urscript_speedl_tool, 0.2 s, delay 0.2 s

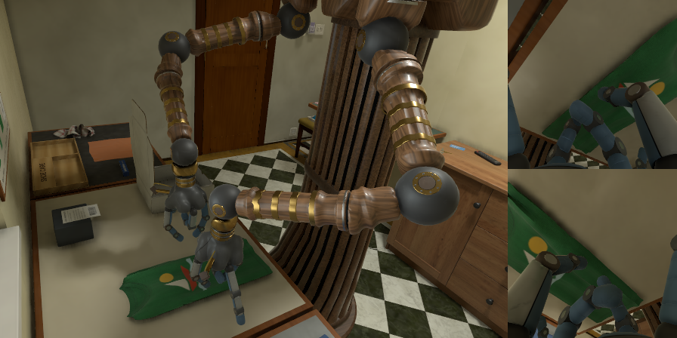R -148 719 874, 6 99 -10, 86 0 51, 30, tips 0 -25 179, 146 0 157, 0 25 179, 26 0 113. L -39 720 690, -6 99 11, -86 0 -51, 31, tips 0 25 179, 146 0 157, 0 -25 179, 26 0 141. Base. Camera 1568, 4 47 88, 100 -9 0

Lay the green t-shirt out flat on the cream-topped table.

speedl(in_tool([-0.043, 0.001, 0.045, 0.00, 0.00, 0.00]), a=5) # right
rq_move(216) # right
set_thumb([0.000, 0.000, 0.000]) # right
set_index([0.000, 0.000, 0.000]) # right
set_middle([0.000, 0.000, 0.000]) # right
set_ring([0.000, 0.000, 0.000]) # right
speedl(in_tool([-0.055, 0.001, 0.044, 0.00, 0.00, 0.00]), a=5) # left
rq_move(215) # left
set_thumb([0.000, 0.000, 0.000]) # left
set_index([0.000, 0.000, 0.000]) # left
set_middle([0.000, 0.000, 0.000]) # left
set_ring([0.003, 0.000, -0.012]) # left
set_base([0.000, 0.000, 0.00])
